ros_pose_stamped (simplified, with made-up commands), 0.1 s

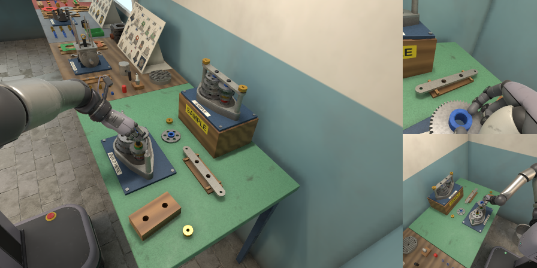R 456 -162 151, 43 22 -88, 43 -90 -2, 12, tips 16 22 91, 15 56 92, 5 38 53, -9 36 47. Base. Camera 301 -685 636, 46 59 -67, 84 -54 10
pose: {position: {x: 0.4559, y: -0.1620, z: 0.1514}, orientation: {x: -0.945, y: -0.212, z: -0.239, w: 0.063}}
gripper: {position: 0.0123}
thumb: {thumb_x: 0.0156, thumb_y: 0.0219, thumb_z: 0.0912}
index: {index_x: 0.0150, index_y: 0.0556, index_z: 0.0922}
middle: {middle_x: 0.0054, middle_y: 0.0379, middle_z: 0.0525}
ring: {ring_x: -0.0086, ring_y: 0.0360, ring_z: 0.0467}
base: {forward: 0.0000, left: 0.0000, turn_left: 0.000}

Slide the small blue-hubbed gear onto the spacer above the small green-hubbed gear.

pose: {position: {x: 0.4558, y: -0.1622, z: 0.1479}, orientation: {x: -0.944, y: -0.212, z: -0.245, w: 0.062}}
gripper: {position: 0.0000}
thumb: {thumb_x: 0.0173, thumb_y: 0.0378, thumb_z: 0.0833}
index: {index_x: 0.0174, index_y: 0.0406, index_z: 0.0842}
ring: {ring_x: -0.0086, ring_y: 0.0360, ring_z: 0.0466}
base: {forward: 0.0002, left: -0.0001, turn_left: 0.000}
